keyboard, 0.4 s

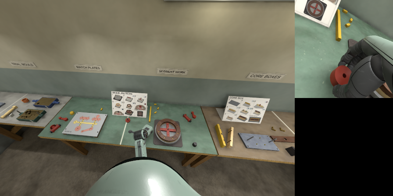R -10 897 413, 1 100 0, 49 0 87, 41, tips 19 25 149, 32 84 150, 7 85 150, -14 49 73. Base. Head -9 45. Camera 955, 0 71 71, 100 0 0

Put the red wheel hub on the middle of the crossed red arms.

> d49 r53 w10 q1 x15 ring 0 1 -3
